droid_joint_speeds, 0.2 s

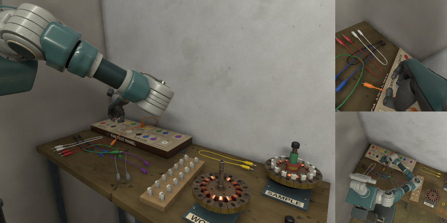R joints 48 36 -65 98 77 -61 -31, 480 1 109, -3 0 -100, 16 99 -1, 12, tips 17 28 106, 17 66 108, 6 43 74, -10 41 66, -21 39 60. Torso joints 838. Base. Camera -244 -690 439, 84 47 -28, 48 -88 -3

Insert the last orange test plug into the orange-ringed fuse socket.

[-0.14, -0.05, -0.04, -0.17, -0.04, 0.15, -0.17, 0.87, 0.000, 0.000, 0.000, 0.000, 0.000, 0.000, 0.000, 0.000, 0.000, 0.000, 0.000, 0.000, 0.000, 0.000, 0.000, 0.000, 0.000, 0.000, 0.00]
